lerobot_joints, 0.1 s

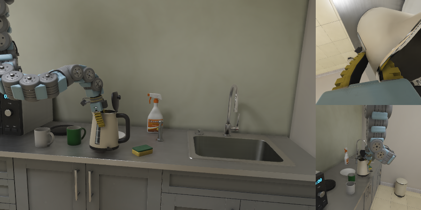R joints -14 3 30 31 60 -34 58, 564 51 1093, 22 4 -98, 25 96 10, 1. Torso joints 563. Base. Camera 582 -1278 1462, 20 96 -19, 98 -19 4
{"j1.pos": -13.9, "j2.pos": 2.5, "j3.pos": 29.6, "j4.pos": 30.9, "j5.pos": 60.4, "j6.pos": -34.1, "j7.pos": 57.8, "grip.pos": 1, "t1.pos": 562.8, "forward.pos": 0.0, "left.pos": 0.0, "turn_left.pos": 0.0}

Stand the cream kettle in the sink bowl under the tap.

{"j1.pos": -8.5, "j2.pos": 3.6, "j3.pos": 29.0, "j4.pos": 31.9, "j5.pos": 64.7, "j6.pos": -34.7, "j7.pos": 53.4, "grip.pos": 0, "t1.pos": 563.2, "forward.pos": -0.1, "left.pos": 0.0, "turn_left.pos": 0.0}
